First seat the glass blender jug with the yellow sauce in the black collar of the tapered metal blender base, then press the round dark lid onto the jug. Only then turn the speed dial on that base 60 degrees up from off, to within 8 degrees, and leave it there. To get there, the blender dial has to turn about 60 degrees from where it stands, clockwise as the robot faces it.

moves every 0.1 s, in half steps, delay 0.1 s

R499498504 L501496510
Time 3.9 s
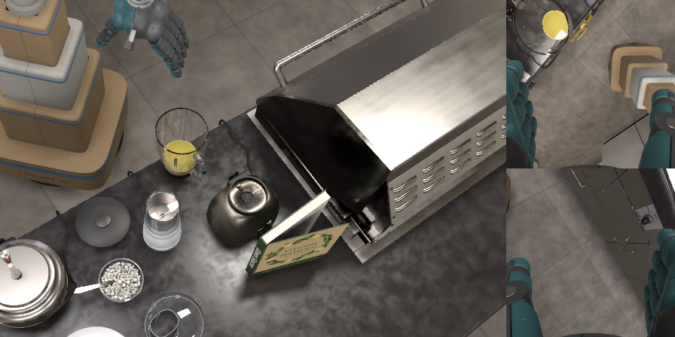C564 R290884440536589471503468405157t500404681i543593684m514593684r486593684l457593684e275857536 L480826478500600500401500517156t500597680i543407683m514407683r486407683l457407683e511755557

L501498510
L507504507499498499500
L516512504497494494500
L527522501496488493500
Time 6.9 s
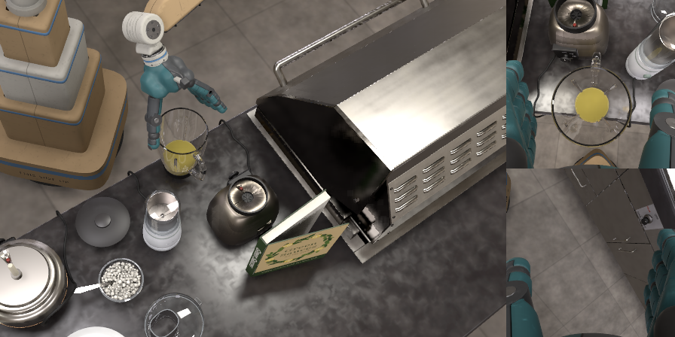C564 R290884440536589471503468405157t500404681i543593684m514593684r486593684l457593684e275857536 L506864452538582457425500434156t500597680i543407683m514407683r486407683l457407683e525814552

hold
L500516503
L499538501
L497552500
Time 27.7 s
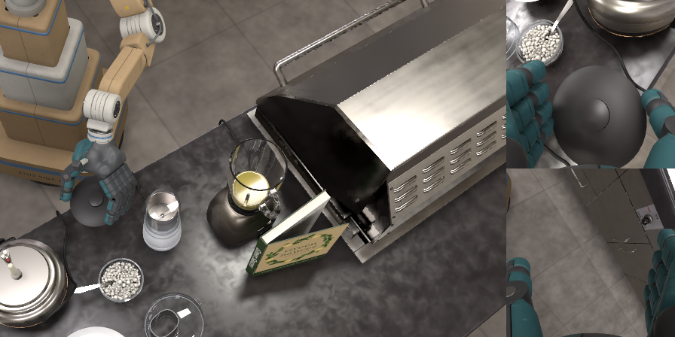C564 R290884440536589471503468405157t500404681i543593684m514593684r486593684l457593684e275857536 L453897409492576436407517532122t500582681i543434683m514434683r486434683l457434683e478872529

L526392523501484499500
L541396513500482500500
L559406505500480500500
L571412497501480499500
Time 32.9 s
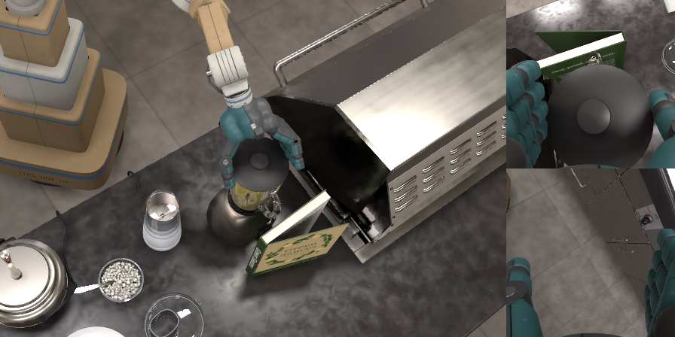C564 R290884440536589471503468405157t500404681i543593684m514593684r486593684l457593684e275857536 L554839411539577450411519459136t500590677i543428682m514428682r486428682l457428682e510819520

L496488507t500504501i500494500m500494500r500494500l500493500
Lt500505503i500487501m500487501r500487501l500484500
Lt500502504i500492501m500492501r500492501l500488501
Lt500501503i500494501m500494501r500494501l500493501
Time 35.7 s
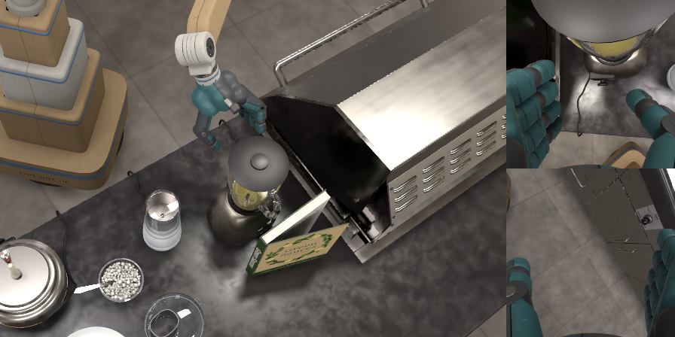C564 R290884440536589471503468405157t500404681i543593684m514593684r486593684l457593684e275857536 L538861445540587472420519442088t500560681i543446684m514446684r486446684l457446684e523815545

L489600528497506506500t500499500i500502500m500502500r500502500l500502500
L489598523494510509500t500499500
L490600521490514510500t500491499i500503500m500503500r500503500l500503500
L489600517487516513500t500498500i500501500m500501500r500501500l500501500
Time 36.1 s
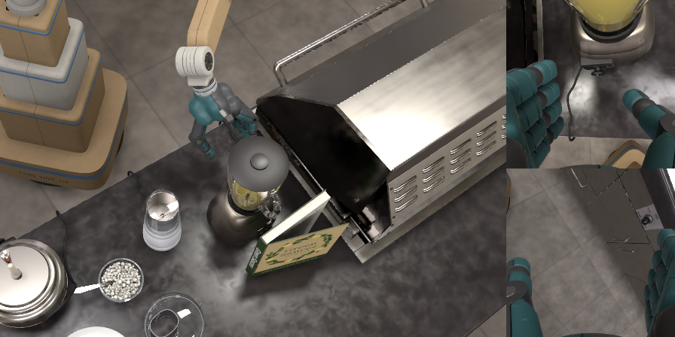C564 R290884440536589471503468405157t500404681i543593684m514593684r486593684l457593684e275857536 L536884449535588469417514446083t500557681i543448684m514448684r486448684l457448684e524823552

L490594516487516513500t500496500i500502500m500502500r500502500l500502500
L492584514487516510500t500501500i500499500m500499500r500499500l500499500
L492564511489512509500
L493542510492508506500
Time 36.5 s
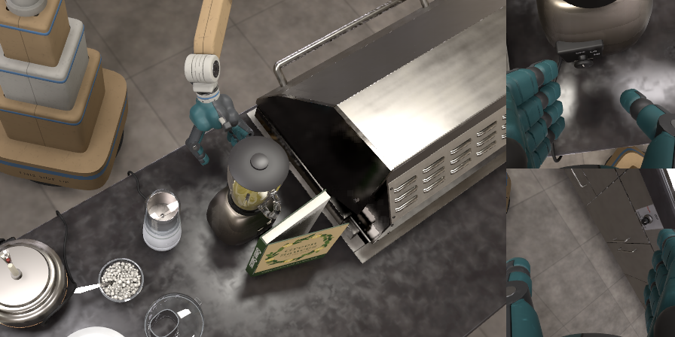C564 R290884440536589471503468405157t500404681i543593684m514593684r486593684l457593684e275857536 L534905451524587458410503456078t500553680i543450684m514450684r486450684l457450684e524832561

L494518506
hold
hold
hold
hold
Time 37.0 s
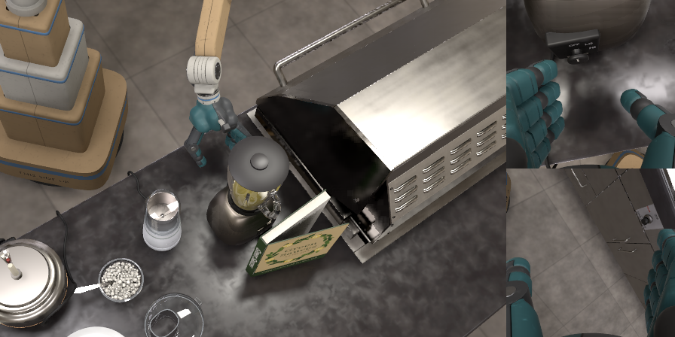C564 R290884440536589471503468405157t500404681i543593684m514593684r486593684l457593684e275857536 L533909452521587455409500458079t500554680i543449684m514449684r486449684l457449684e523835564

hold
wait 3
L503508494
L506522486
L506528486
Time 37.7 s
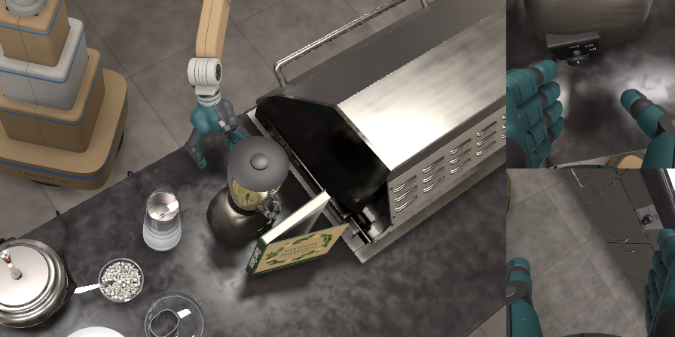C564 R290884440536589471503468405157t500404681i543593684m514593684r486593684l457593684e275857536 L534911450521587455409500458079t500554680i543449684m514449684r486449684l457449684e523837564

L503522489
L499520493
L493518496500500500500
L490512496
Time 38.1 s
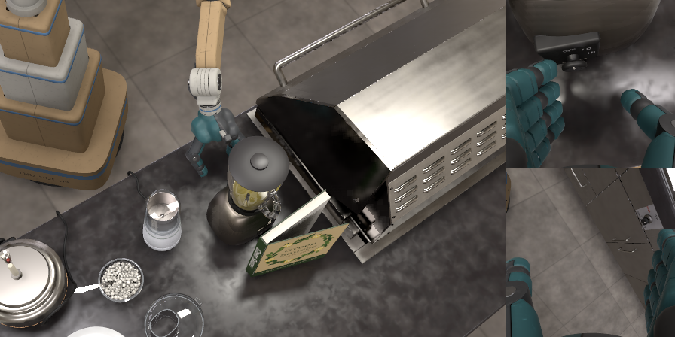C564 R290884440536589471503468405157t500404681i543593684m514593684r486593684l457593684e275857536 L534917447521587455409500458079t500554680i543449684m514449684r486449684l457449684e519844561

L489504494
L489500497
L487500496
L487496496
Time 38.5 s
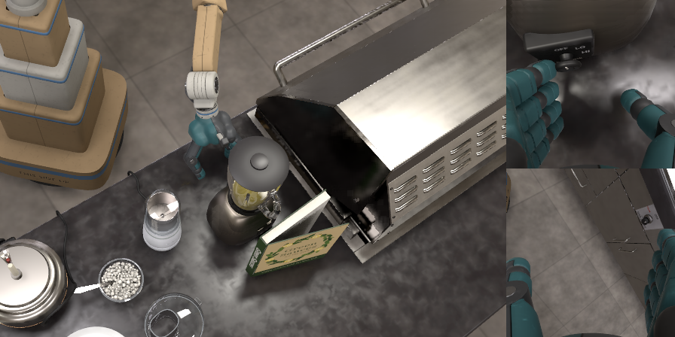C564 R290884440536589471503468405157t500404681i543593684m514593684r486593684l457593684e275857536 L533918446521587455409500458081t500554680i543447684m514447684r486447684l457447684e517848559

L489492497i500502500
L490490496i500503500
L487488496i500504500
L486486494
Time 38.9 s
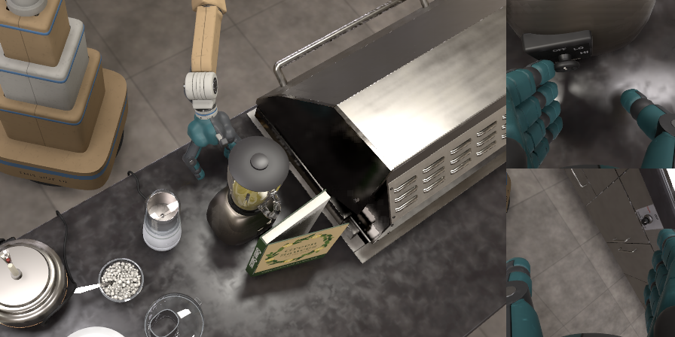C564 R290884440536589471503468405157t500404681i543593684m514593684r486593684l457593684e275856536 L532918446522587455410500457082t500554680i543446684m514446684r486446684l457446684e516848559

L486484494i500505500
L484486493i500506500
L486492494i500507500
L489494494
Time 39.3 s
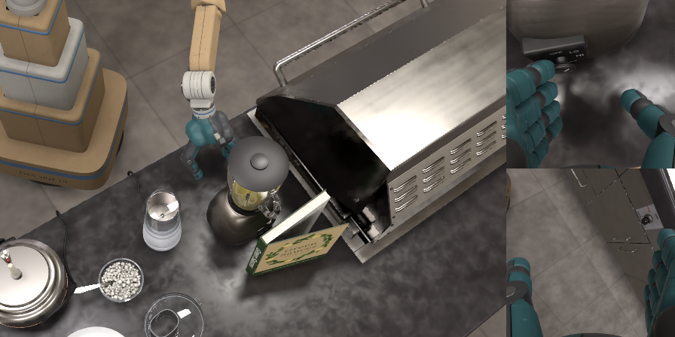C564 R290884440536589471503468405157t500404681i543593684m514593684r486593684l457593684e275856536 L531915445522586455410501457082t500554680i543446684m514446684r486446684l457446684e517848558

L490498496i500508500
hold
L494500500500504503500i500509500
L496502501
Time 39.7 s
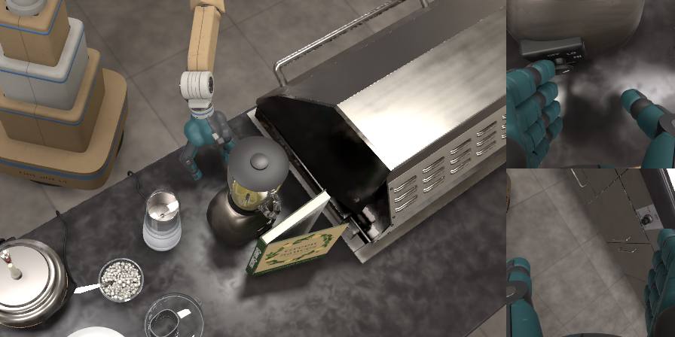C564 R290884440536589471503468405157t500404681i543593684m514593684r486593684l457593684e275856536 L530915444523586455410501457082t500554680i543446684m514446684r486446684l457446684e516848558

L497504503i500509499
L497504503i500509499
Li500509499
Li500509500
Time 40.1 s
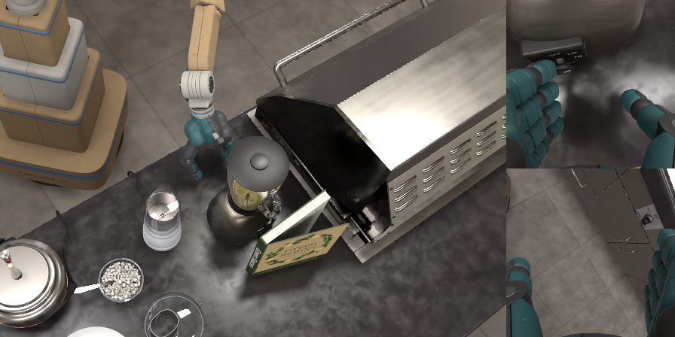C564 R290884440536589471503468405157t500404681i543593684m514593684r486593684l457593684e275856536 L531915444523586454410501457081t500554680i543448683m514448683r486448683l457448683e516848558

hold
Li500509500
Li500510500
hold
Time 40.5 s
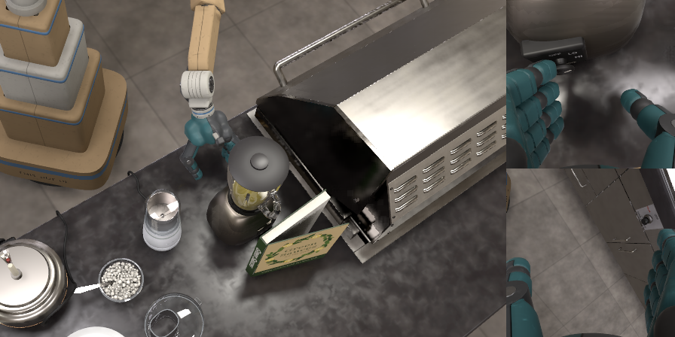C564 R290884440536589471503468405157t500404681i543593684m514593684r486593684l457593684e275856536 L531915445523586454410501457080t500554680i543448683m514448683r486448683l457448683e516848558

hold
hold
hold
hold
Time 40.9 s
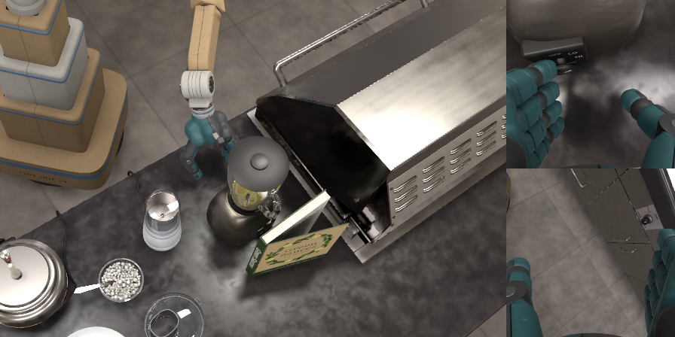C564 R290884440536589471503468405157t500404681i543593684m514593684r486593684l457593684e275856536 L531915445523586454410501457080t500554680i543448683m514448683r486448683l457448683e516848558

hold
hold
L494500500
L492498500i500510500
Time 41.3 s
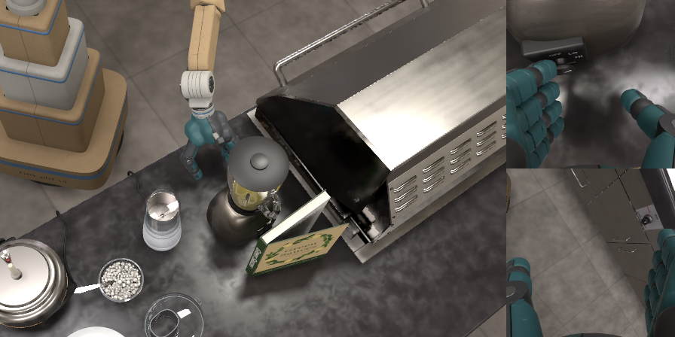C564 R290884440536589471503468405157t500404681i543593684m514593684r486593684l457593684e275856536 L531915445523586454410501457080t500554680i543448683m514448683r486448683l457448683e516848558

L490498499
L489498497
L492500500
L496502501
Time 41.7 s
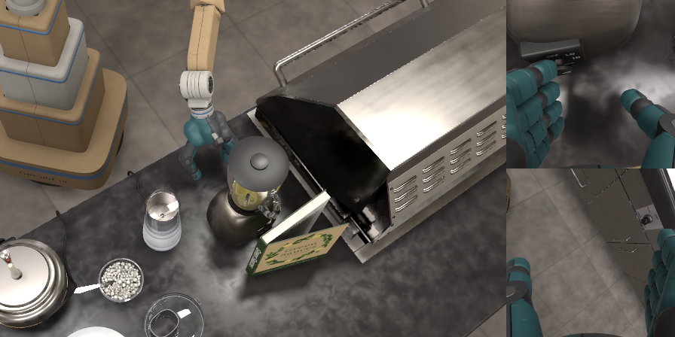C564 R290884440536589471503468405157t500404681i543593684m514593684r486593684l457593684e275856536 L530914444523586454410501457080t500554680i543449683m514449683r486449683l457449683e516848558

L499504504
hold
L499504504
hold
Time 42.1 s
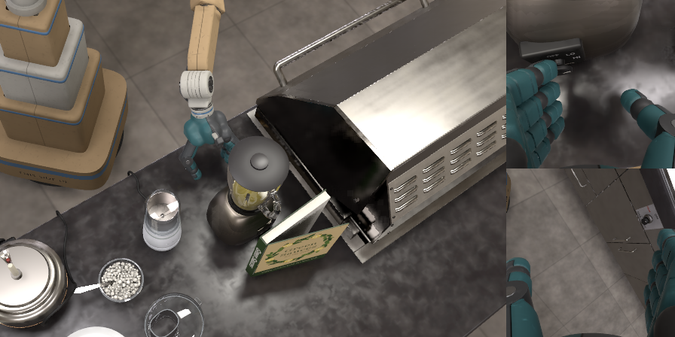C564 R290884440536589471503468405157t500404681i543593684m514593684r486593684l457593684e275856536 L530915444523586454409501458079t500554680i543449684m514449684r486449684l457449684e516848558

hold
hold
hold
hold
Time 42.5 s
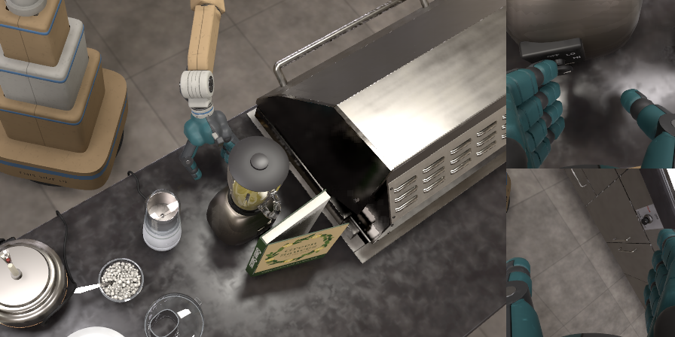C564 R290884440536589471503468405157t500404681i543593684m514593684r486593684l457593684e275856536 L530915444523586454409501458079t500554680i543449684m514449684r486449684l457449684e517848558

hold
hold
hold
hold
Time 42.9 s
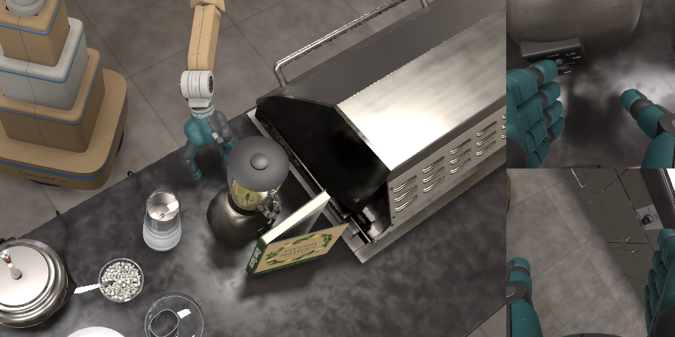C564 R290884440536589471503468405157t500404681i543593684m514593684r486593684l457593684e275856536 L530915444523586454409501458079t500554680i543449684m514449684r486449684l457449684e517848558

hold
L497504503i500508500
L499506504
hold
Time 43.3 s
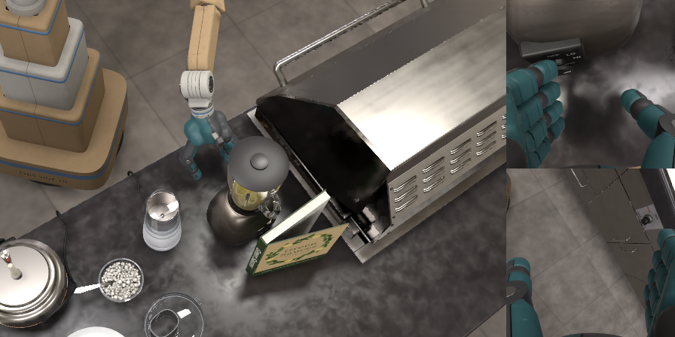C564 R290884440536589471503468405157t500404681i543593684m514593684r486593684l457593684e275856536 L530915444523586454409501458079t500554680i543449684m514449684r486449684l457449684e517848558

L499506504
hold
hold
hold
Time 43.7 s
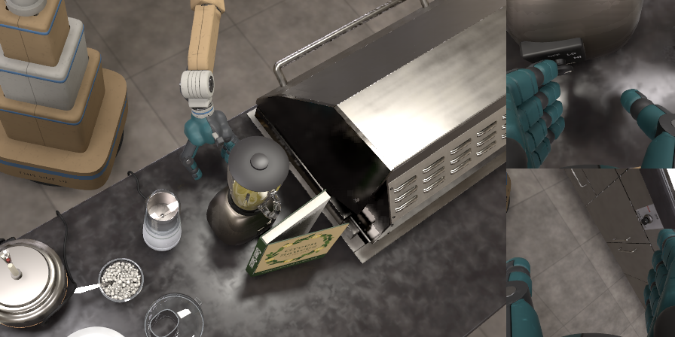C564 R290884440536589471503468405157t500404681i543593684m514593684r486593684l457593684e275856536 L530915444523586454409501458079t500554680i543449683m514449683r486449683l457449683e517848558

hold
Li500507500
hold
hold
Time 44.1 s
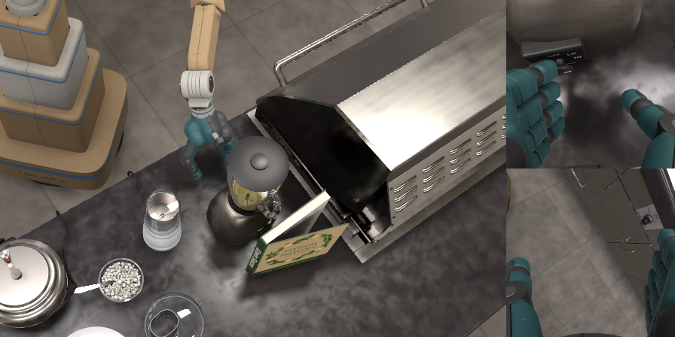C564 R290884440536589471503468405157t500404681i543593684m514593684r486593684l457593684e275856536 L530915444523586454409501458079t500554680i543449683m514449683r486449683l457449683e517848558

hold
hold
hold
L499506504
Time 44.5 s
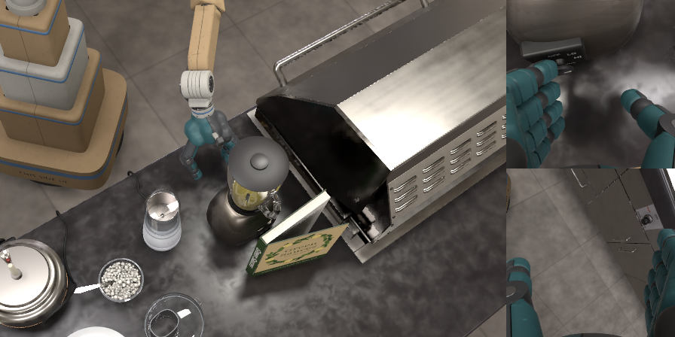C564 R290884440536589471503468405157t500404681i543593684m514593684r486593684l457593684e275856536 L530915444523586454409501458079t500554680i543449683m514449683r486449683l457449683e517848558

hold
L499506504
Li500506500
hold
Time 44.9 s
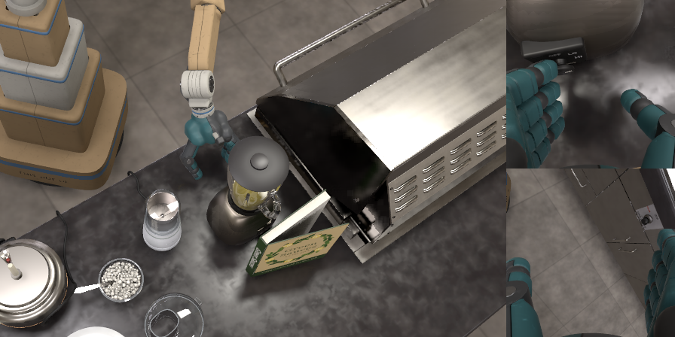C564 R290884440536589471503468405157t500404681i543593684m514593684r486593684l457593684e275856536 L531915445523586454409501458079t500554680i543449683m514449683r486449683l457449683e517848558

hold
hold
L499502504
L501488510
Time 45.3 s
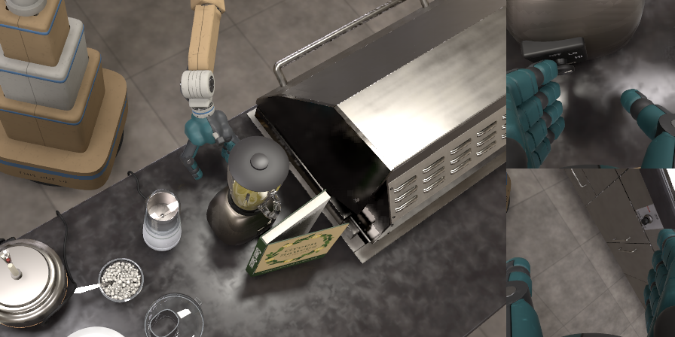C564 R290884440536589471503468405157t500404681i543593684m514593684r486593684l457593684e275856536 L531915445523586454409501458079t500554680i543449683m514449683r486449683l457449683e517848558

L504472516
L497454525i500505500
L485440535i500501500
L476432541i500499500
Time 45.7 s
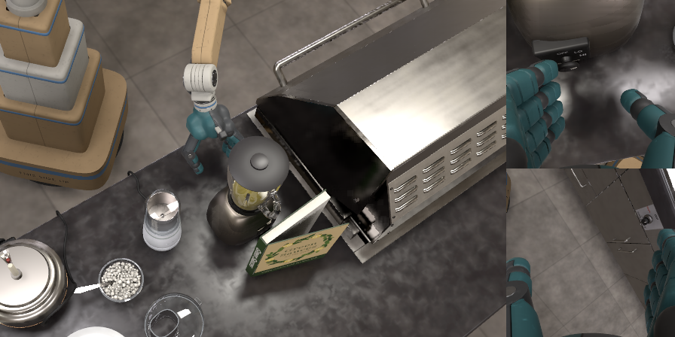C564 R290884440536589471503468405157t500404681i543593684m514593684r486593684l457593684e275857536 L531909448521587455409500458079t500554680i543450684m514450684r486450684l457450684e520841561

L473430541
L476442535
L483456526500500500500
L492476514
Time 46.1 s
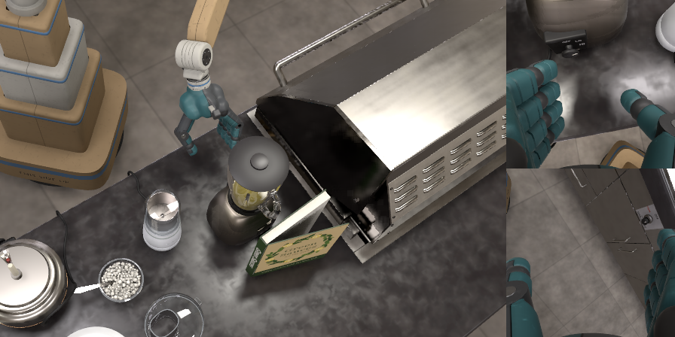C564 R290884440536589471503468405157t500404681i543593684m514593684r486593684l457593684e275857536 L525897456521587455409500458079t500554680i543449684m514449684r486449684l457449684e527820565

hold
hold
hold
hold
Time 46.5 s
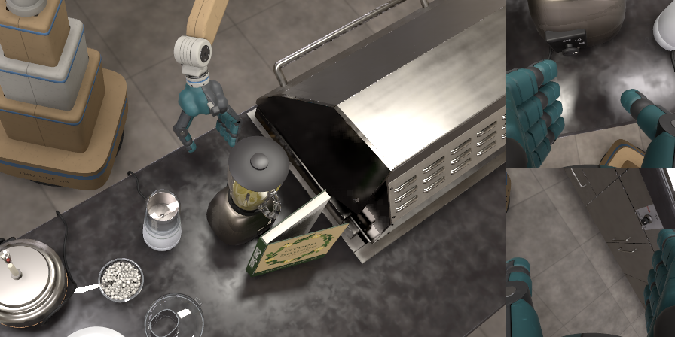C564 R290884440536589471503468405157t500404681i543593684m514593684r486593684l457593684e275857536 L525896456521587455409500458079t500554680i543449684m514449684r486449684l457449684e528815565

hold
L497494506
L499494507
L499494507
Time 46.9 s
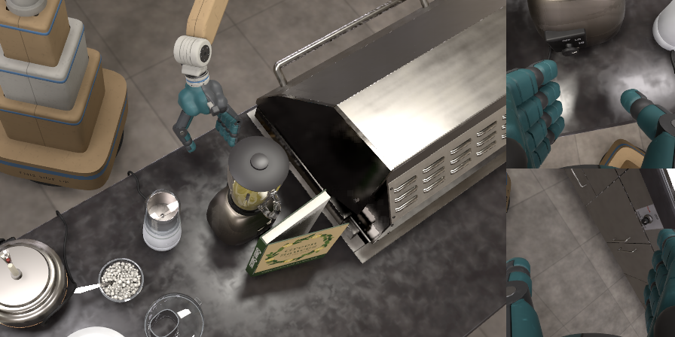C564 R290884440536589471503468405157t500404681i543593684m514593684r486593684l457593684e275857536 L524896456521587455409500458079t500554680i543449684m514449684r486449684l457449684e528814565

hold
hold
hold
hold
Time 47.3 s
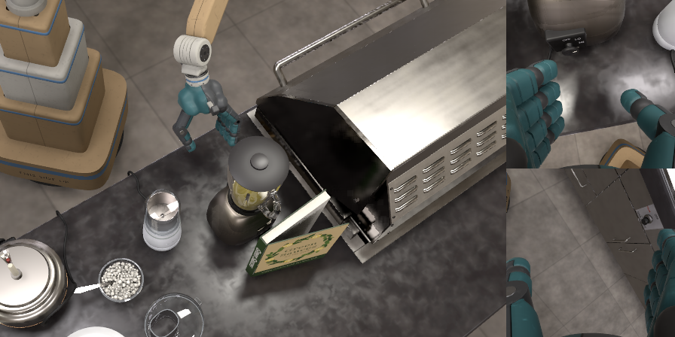C564 R290884440536589471503468405157t500404681i543593684m514593684r486593684l457593684e275857536 L524896457521587455409500458079t500554680i543449684m514449684r486449684l457449684e528814565

hold
hold
hold
hold
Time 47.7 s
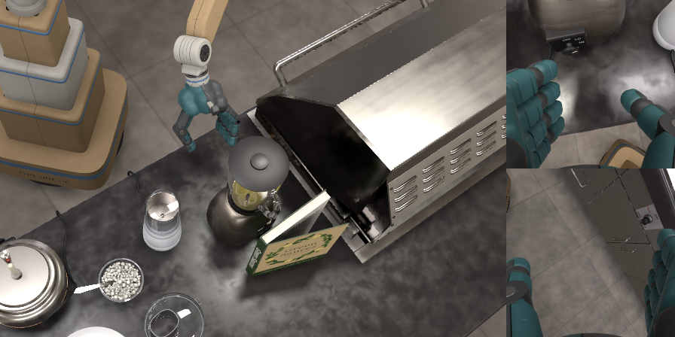C564 R290884440536589471503468405157t500404681i543593684m514593684r486593684l457593684e275857536 L524896457521587455409500458079t500554680i543449684m514449684r486449684l457449684e528814565

hold
hold
hold
hold
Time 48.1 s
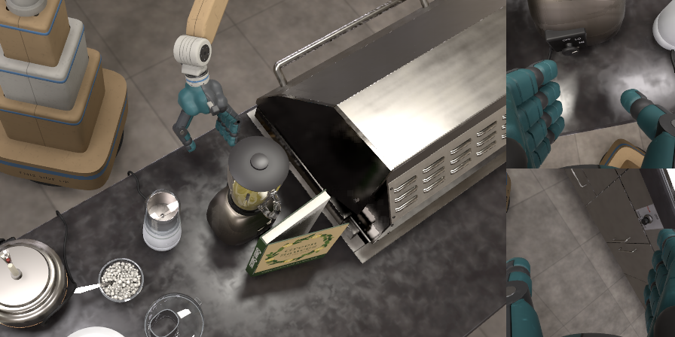C564 R290884440536589471503468405157t500404681i543593684m514593684r486593684l457593684e275857536 L524896457521587455409500458079t500554680i543449684m514449684r486449684l457449684e528814565

hold
hold
hold
hold
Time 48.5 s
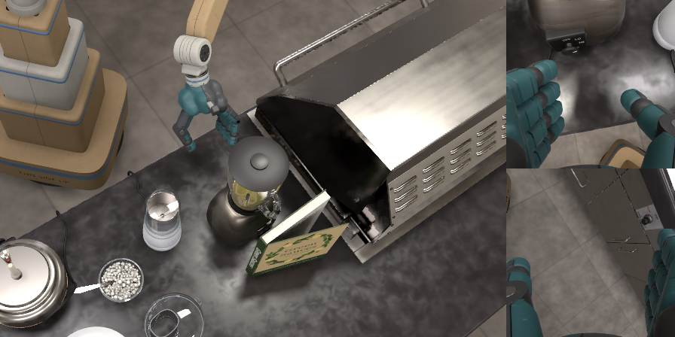C564 R290884440536589471503468405157t500404681i543593684m514593684r486593684l457593684e275857536 L524896457521587455409500458079t500554680i543449684m514449684r486449684l457449684e528814565

hold
hold
hold
hold
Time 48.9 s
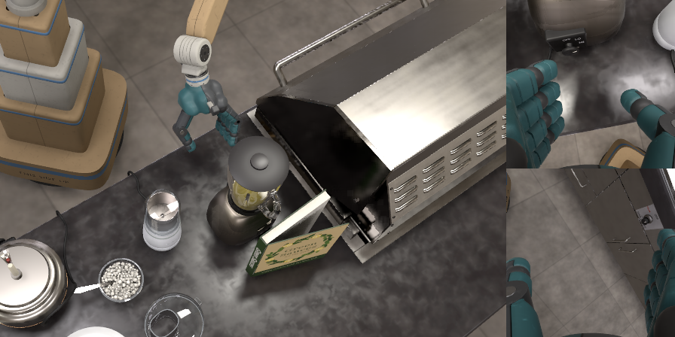C564 R290884440536589471503468405157t500404681i543593684m514593684r486593684l457593684e275857536 L524896457521587455409500458079t500554680i543449684m514449684r486449684l457449684e528814565

hold
hold
hold
hold
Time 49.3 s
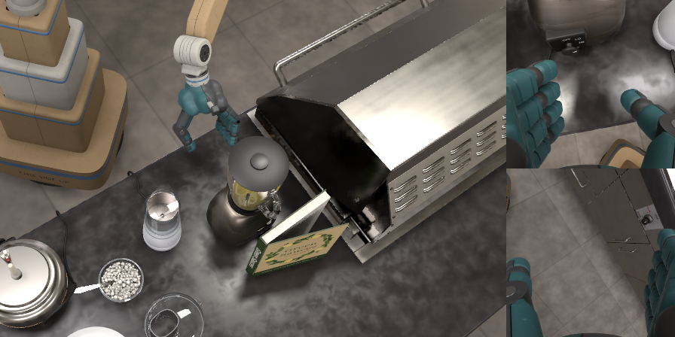C564 R290884440536589471503468405157t500404681i543593684m514593684r486593684l457593684e275857536 L524896457521587455409500458079t500554680i543449684m514449684r486449684l457449684e528814565

hold
hold
hold
hold
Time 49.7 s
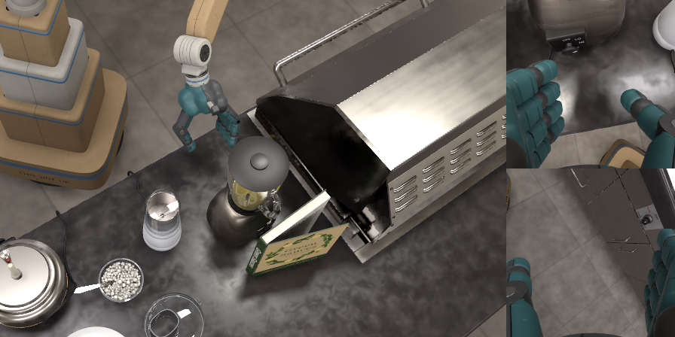C564 R290884440536589471503468405157t500404681i543593684m514593684r486593684l457593684e275857536 L524896457521587455409500458079t500554680i543449684m514449684r486449684l457449684e528814565

hold
hold
hold
hold
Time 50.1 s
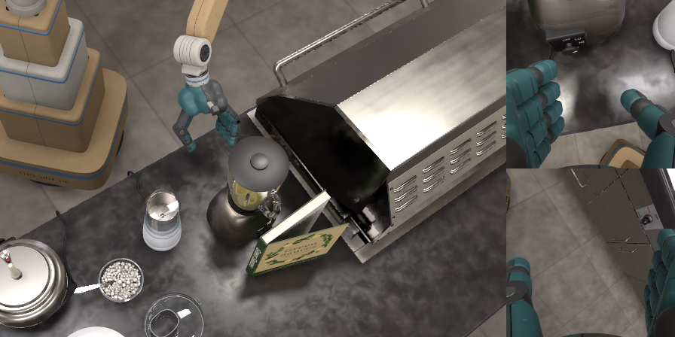C564 R290884440536589471503468405157t500404681i543593684m514593684r486593684l457593684e275857536 L524896457521587455409500458079t500554680i543449684m514449684r486449684l457449684e528814565

hold
hold
hold
hold
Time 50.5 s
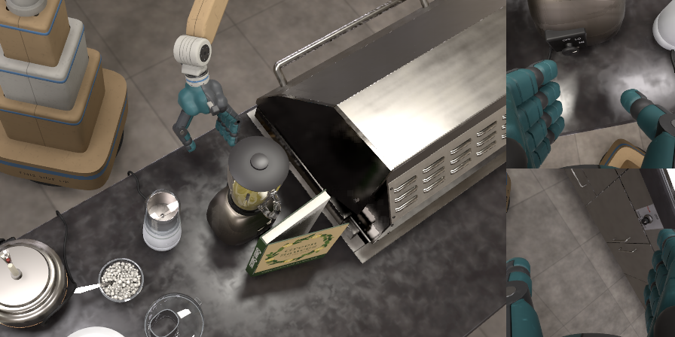C564 R290884440536589471503468405157t500404681i543593684m514593684r486593684l457593684e275857536 L524896457521587455409500458079t500554680i543449684m514449684r486449684l457449684e528814565

hold
hold
hold
hold
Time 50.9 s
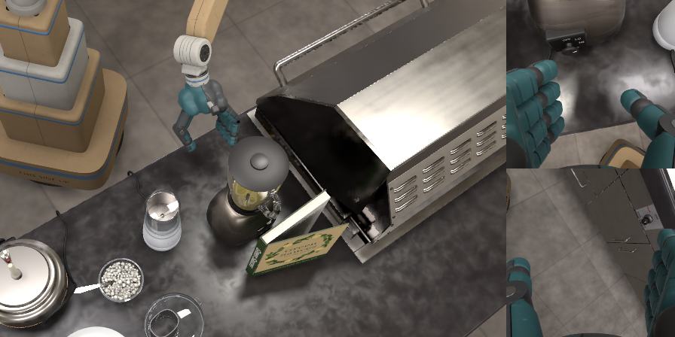C564 R290884440536589471503468405157t500404681i543593684m514593684r486593684l457593684e275857536 L524896457521587455409500458079t500554680i543449684m514449684r486449684l457449684e528814565

hold
hold
hold
hold
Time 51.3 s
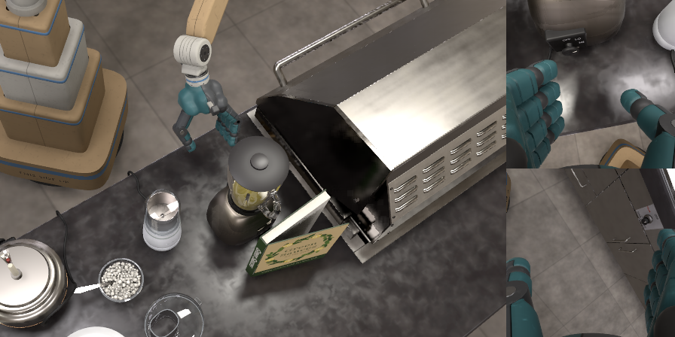C564 R290884440536589471503468405157t500404681i543593684m514593684r486593684l457593684e275857536 L524896457521587455409500458079t500554680i543449684m514449684r486449684l457449684e528814565

hold
hold
hold
hold
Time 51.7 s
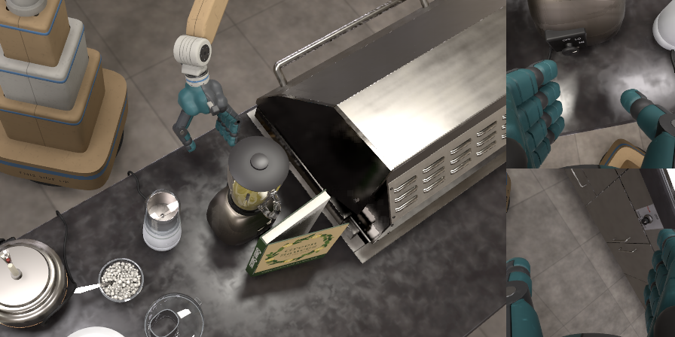C564 R290884440536589471503468405157t500404681i543593684m514593684r486593684l457593684e275857536 L524896457521587455409500458079t500554680i543449684m514449684r486449684l457449684e528814565

done
